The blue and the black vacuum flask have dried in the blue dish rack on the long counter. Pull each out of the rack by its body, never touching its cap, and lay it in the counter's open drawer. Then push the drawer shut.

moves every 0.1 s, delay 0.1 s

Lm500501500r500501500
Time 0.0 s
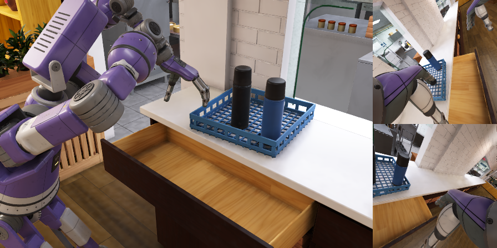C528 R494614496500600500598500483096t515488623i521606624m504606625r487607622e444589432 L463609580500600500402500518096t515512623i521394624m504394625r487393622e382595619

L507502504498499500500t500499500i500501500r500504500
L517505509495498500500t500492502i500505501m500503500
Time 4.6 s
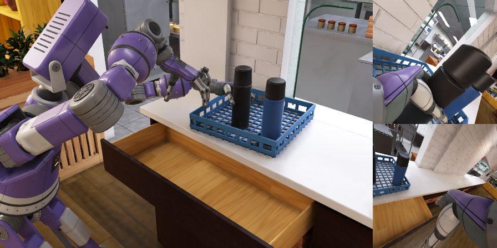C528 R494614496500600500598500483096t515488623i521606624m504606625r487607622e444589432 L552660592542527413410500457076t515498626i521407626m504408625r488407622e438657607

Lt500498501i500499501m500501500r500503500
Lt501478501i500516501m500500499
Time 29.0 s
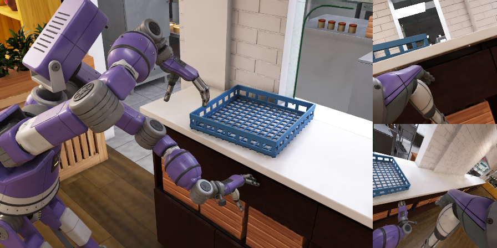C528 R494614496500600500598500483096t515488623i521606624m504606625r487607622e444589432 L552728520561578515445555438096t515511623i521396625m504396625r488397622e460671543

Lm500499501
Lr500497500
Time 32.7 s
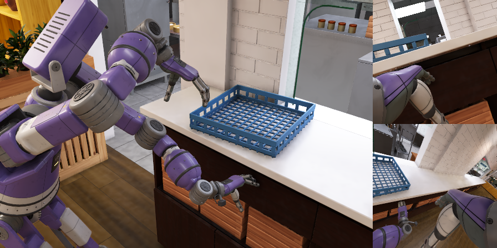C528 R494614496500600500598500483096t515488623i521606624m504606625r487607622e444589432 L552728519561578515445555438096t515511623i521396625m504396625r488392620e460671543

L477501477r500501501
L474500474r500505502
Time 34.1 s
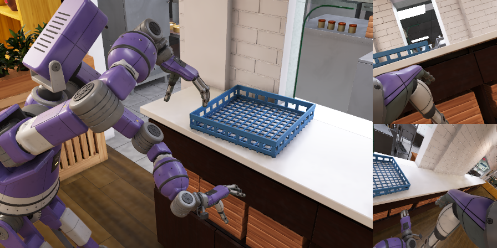C528 R494614496500600500598500483096t515488623i521606624m504606625r487607622e444589432 L536728504561578515444555438096t515511623i521396625m504396625r488395622e457674540

hold
hold
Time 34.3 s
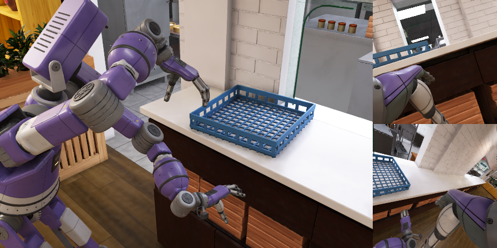C528 R494614496500600500598500483096t515488623i521606624m504606625r487607622e444589432 L536728504561578514444555438096t515511623i521396625m504396625r488395622e457674540

done
